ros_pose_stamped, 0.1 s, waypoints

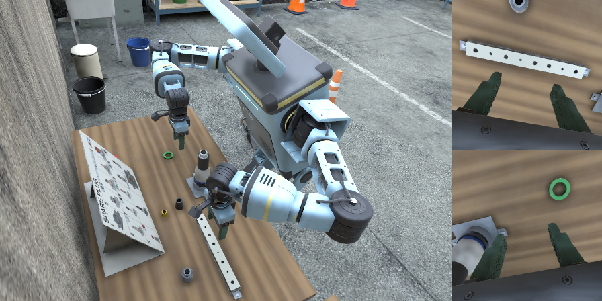R 383 -101 144, -1 0 -100, 0 -100 0, 57. L 411 336 171, 1 0 -100, 0 -100 0, 67. Base. Camera 669 788 954, -37 -64 -67, -90 43 8
right_pose: {position: {x: 0.3833, y: -0.1010, z: 0.1436}, orientation: {x: 1.000, y: -0.002, z: -0.003, w: 0.001}}
right_gripper: {position: 0.0571}
left_pose: {position: {x: 0.4115, y: 0.3359, z: 0.1712}, orientation: {x: 1.000, y: 0.000, z: 0.004, w: 0.001}}
left_gripper: {position: 0.0672}
base: {forward: 0.0000, left: 0.0000, turn_left: 0.000}

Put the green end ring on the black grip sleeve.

right_pose: {position: {x: 0.4004, y: -0.1495, z: 0.0873}, orientation: {x: 1.000, y: -0.010, z: -0.002, w: 0.002}}
right_gripper: {position: 0.0611}
left_pose: {position: {x: 0.4112, y: 0.3358, z: 0.1714}, orientation: {x: 1.000, y: 0.004, z: 0.003, w: -0.001}}
base: {forward: -0.0004, left: 0.0003, turn_left: 0.000}
